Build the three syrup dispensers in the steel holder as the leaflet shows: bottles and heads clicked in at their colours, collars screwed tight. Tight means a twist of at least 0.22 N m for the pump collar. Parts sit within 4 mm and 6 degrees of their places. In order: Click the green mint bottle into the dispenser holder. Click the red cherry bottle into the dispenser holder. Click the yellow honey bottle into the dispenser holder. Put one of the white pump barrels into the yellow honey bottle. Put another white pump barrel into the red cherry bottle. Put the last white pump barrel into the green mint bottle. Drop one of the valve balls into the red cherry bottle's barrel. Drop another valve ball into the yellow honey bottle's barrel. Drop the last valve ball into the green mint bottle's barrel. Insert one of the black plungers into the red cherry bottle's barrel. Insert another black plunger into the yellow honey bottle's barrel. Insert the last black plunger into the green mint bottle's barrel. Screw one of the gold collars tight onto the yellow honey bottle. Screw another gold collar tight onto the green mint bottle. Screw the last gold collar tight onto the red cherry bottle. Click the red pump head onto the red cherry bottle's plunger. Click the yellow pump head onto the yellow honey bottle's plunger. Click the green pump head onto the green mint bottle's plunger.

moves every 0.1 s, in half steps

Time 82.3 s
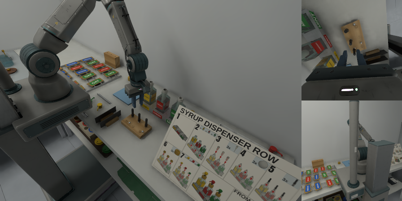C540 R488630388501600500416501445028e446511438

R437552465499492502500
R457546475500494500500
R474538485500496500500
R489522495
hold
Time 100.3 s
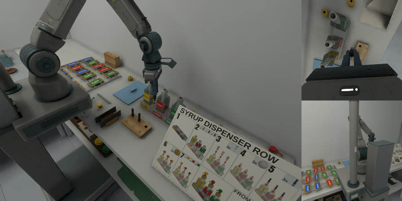C540 R512607392517598494468500405010e439502432

R549438564
R551446564
R548456563e500518529
R542470556
R530494539
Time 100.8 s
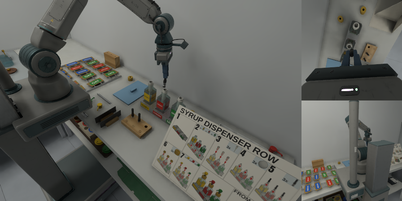C540 R524595408517598494468500405010e437505439

R518514522
R507516508
hold
hold
hold
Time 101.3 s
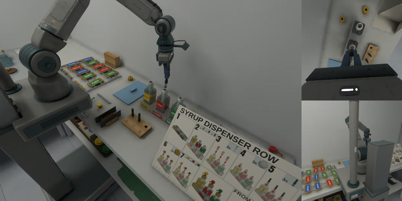C540 R526598410517598495468500405010e439507440

R501508498
R501516498
R501518498
R500516500
R498514499
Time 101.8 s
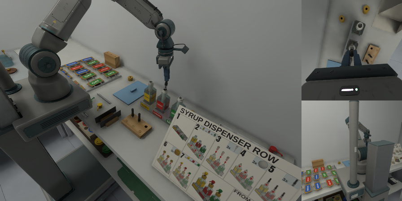C540 R526601410517598495468500405010e440508440

R498514499
R500514500
R500514500
R500510500
hold
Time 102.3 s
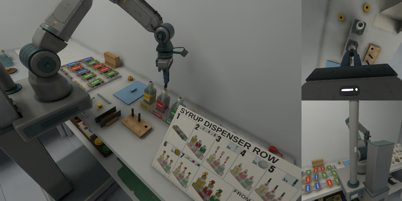C540 R526605410517598495468500405010e441509441

hold
hold
R500512500
R499524502
R499530502
R500526500
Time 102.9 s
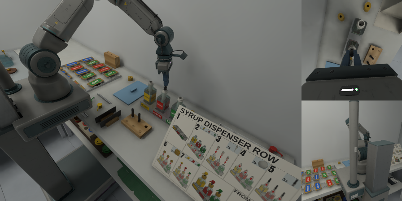C540 R526609410517598495468500405010e443511441

R500522500
R500518500
R500512500e506510505
R500508500500500500521
hold
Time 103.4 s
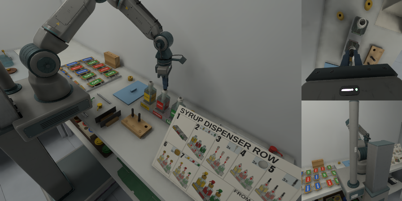C540 R526613410517598495468500405028e445513442

hold
hold
R500496500
R498478499501498503500
R493458497501494503500
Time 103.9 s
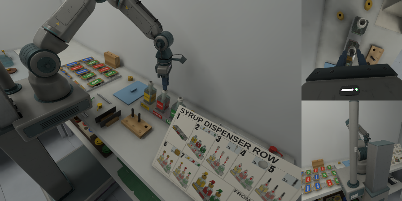C540 R526612410516599495469500405031e444512441

R477452487501490503503
R458460476502486505500
R439490460503482508500
R425522449502478510500e486470464
R421546447502476510500e498480468
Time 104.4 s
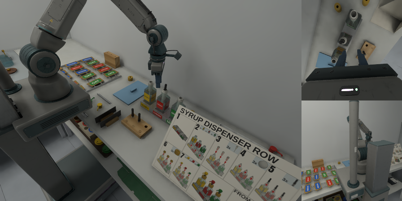C540 R513606402511599498483500402034e438503434

R423556452502478510500
R431564454500478509500
R438570457500480509500
R449572467500482509500
R462570477498484508500
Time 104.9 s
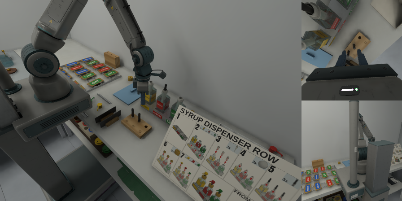C540 R496624390503600501502501400034e444502425

R477560487499488506500
R489546495500492504500
R495524497499496502500
R498508499500498500500
R500500500
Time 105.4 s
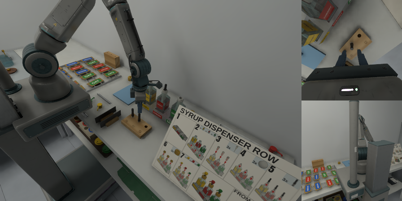C540 R492634388500600500509500400034e450506423

hold
hold
hold
R498520499
R498540499498500499500e524524500
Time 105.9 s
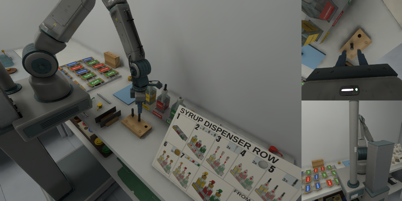C540 R493635388500600500510500400034e451507422

R498548499e529528499
R500542500e528524493
R500534500e524520492
R500526500e516516494
R500514500e509510495
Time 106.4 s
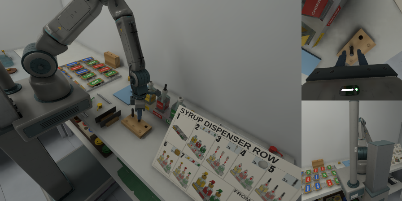C540 R492646388500600499509499400034e458513421

R500506500e505504498
R500502500e503502499
hold
hold
R500500500500500500465
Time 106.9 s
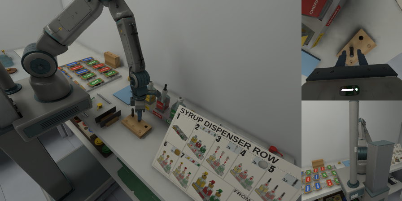C540 R492647388500600500509499400034e459514421

hold
hold
hold
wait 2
R500478500
R500452500
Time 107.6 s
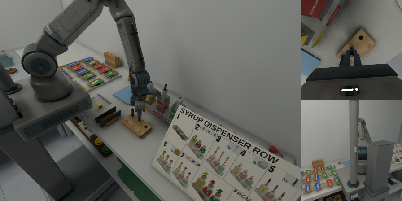C540 R493645388500600500510500400010e458513421

R502424505
R503408512
R508402524
R512404535e433462528
R519410549e437470530
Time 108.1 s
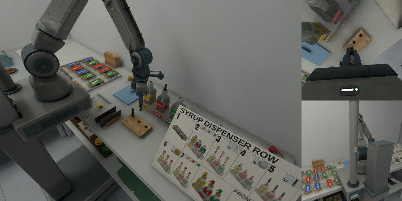C540 R494622393501600500509500400010e441501427

R522418561e445478527
R525426568e452484526
R529434574e462492524
R531440579e471498524
R532446582e477502525
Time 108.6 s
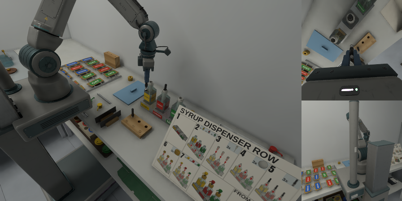C540 R501602411500600500509499400010e429497433

R529456578e486506524
R526470570e495510524
R519494549e504512520
R511514528e508512515
R506514512e507508508
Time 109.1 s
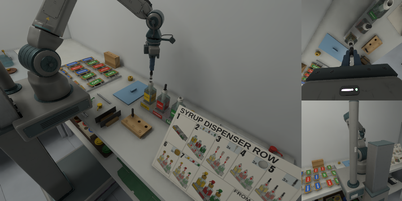C540 R507597427500600500509500400010e428500439

Re504504502
hold
hold
R498510499
R498520499502498501500
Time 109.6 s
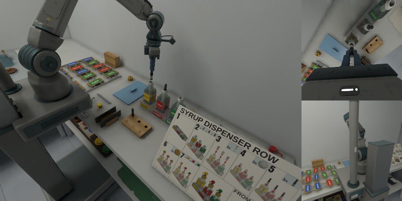C540 R507598427500600500509500400010e429501440

R498520499
R500514500
R499512502
R499514502
R500516500
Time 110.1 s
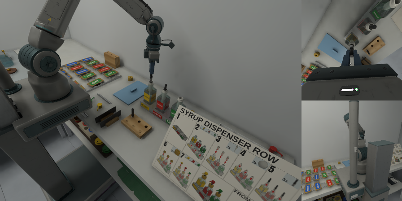C540 R506603427500600501510501401010e430502440

R501514498
R501510498
hold
hold
hold
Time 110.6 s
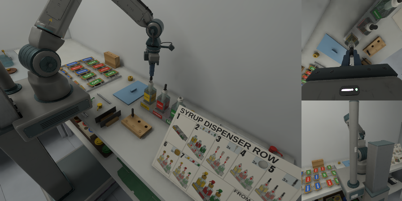C540 R507605427500600501510501401010e432503440

R500512500
R500524500
R500530500
R501526498
R501522498
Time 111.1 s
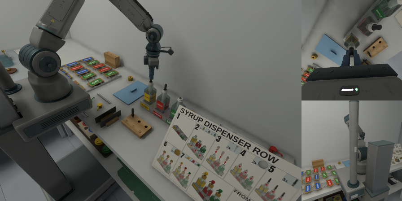C540 R507611427500600501510501401010e434505441

R501518498
R500512500
R500508500500502500521
hold
R500500500500500500500
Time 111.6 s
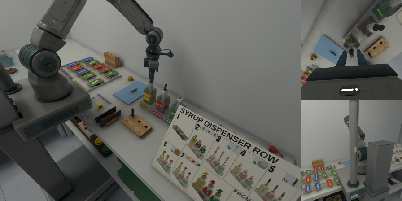C540 R507614427500600501510501400031e435506442

hold
R500496500
R498478499e488494503
R495458496
R484452481500500500503
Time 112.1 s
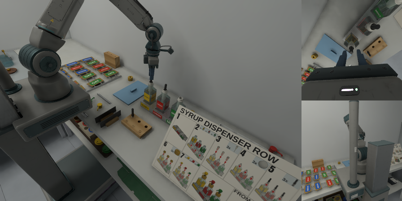C540 R506608426500600501510501400031e433504442

R472460462
R456490444
R444522431
R443546429
R446556432e513494477
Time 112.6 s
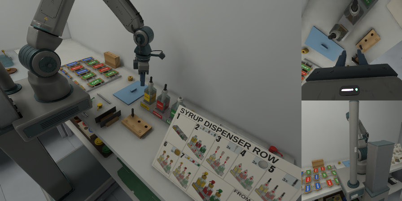C540 R493611410500600501510501400034e429497433

R451564436e525502481
R454570443e536508480
R463574453e545516480
R474570466e548522483
R485560480e544522488
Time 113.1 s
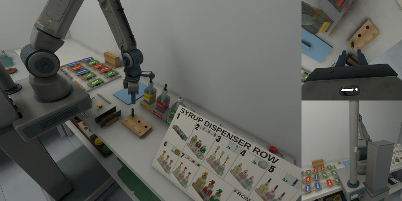C540 R483630397500600500510500400034e439500428

R493544492e533518491
R496524498501500498500e517510497
Re504502500
hold
hold
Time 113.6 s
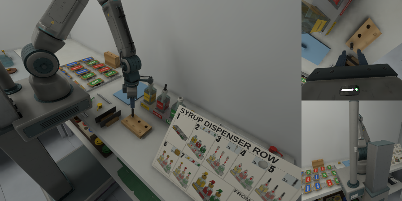C540 R483634397501600501510501400034e444503426

R502520501
R500540500499502502500
R500548500
R500544500
R500534500
